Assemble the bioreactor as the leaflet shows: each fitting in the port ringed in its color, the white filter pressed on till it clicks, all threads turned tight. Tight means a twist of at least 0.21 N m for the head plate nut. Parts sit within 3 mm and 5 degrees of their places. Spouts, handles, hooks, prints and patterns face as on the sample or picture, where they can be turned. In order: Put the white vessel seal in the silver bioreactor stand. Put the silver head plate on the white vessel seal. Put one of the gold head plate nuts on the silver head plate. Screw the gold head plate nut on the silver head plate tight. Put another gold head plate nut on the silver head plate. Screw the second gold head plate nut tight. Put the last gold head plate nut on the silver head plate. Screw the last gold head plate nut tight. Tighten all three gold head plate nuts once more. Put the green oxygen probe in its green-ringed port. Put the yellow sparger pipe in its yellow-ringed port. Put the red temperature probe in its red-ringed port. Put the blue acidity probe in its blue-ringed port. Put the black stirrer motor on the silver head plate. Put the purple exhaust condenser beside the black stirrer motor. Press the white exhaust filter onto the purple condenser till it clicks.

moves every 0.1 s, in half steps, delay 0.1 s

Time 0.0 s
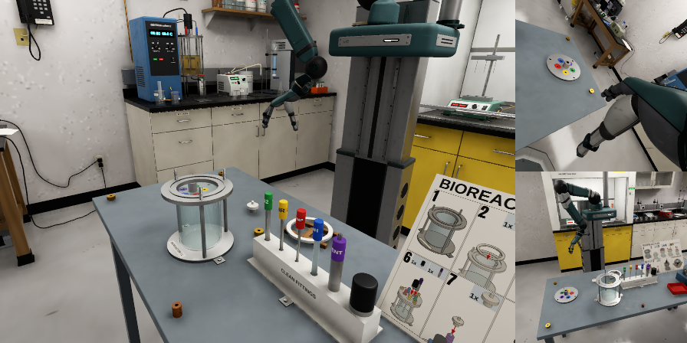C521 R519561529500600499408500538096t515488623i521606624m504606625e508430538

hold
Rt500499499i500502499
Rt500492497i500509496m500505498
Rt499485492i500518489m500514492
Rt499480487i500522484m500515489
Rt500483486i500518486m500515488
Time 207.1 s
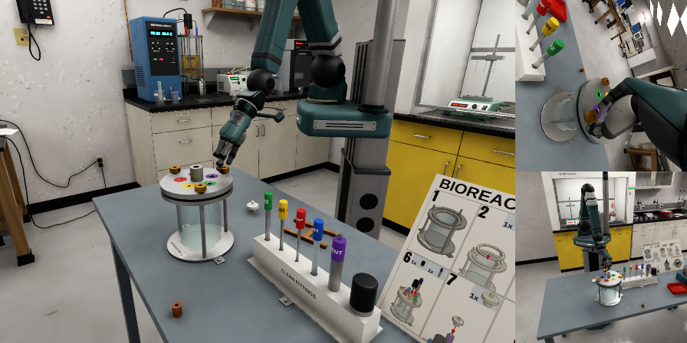C521 R478568441469595508463496407022t515521624i515573626m506544574e527438492

hold
hold
hold
hold
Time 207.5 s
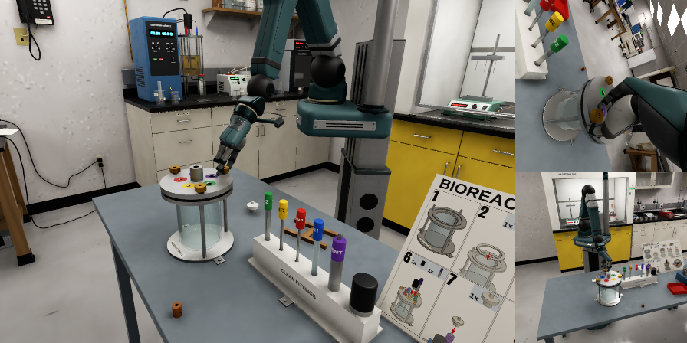C521 R478570441469595508463496407022t515521624i515573626m506544574e525439491

Rt500504500i500493500
hold
R500500500t500504500i500493500
Rt500504500i501493500
Rt500504500i501493500
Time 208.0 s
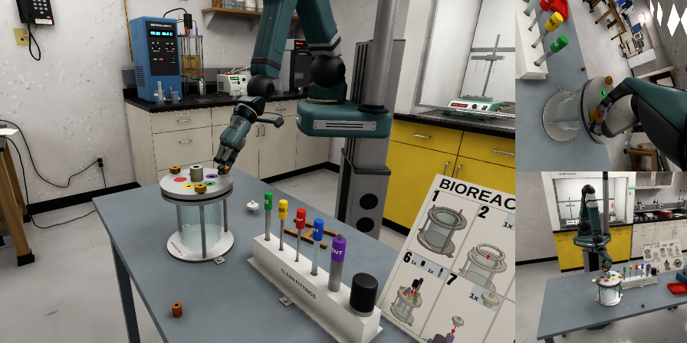C521 R478570441469595508463496407014t515525625i515565626m506544574e525439491

Rt500505499i501492498
Rt501518495i503480493m500500497
Rt503529489i505470486
Rt504533487i506467484m500500497
Rt505534486i506466483m500500497
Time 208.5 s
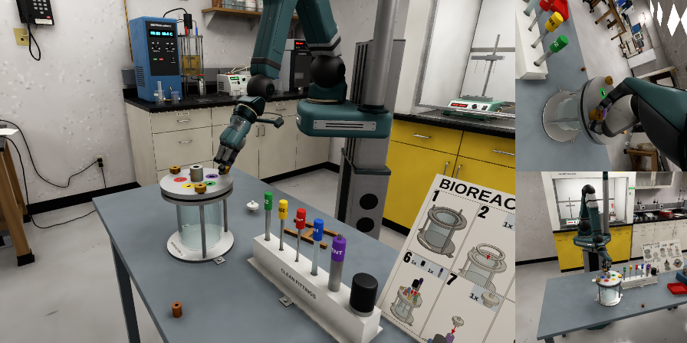C521 R478570441469595508463496407011t514527624i516562626m506544572e525439491

R500498502499504496500m500500497
R498498500497510492500m500500497
R496498501494516487500m500500497
R494498503492522483500
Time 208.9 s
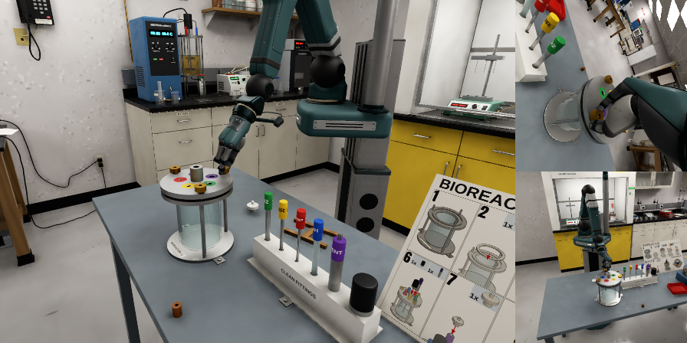C521 R478570441473596508459496409011t513527624i516562626m506544568e525439491

R494498503490526483500i506467484m500500497
R495498505490526483500
R495498505490528483500t509534486m500500497
R493498505488528483500
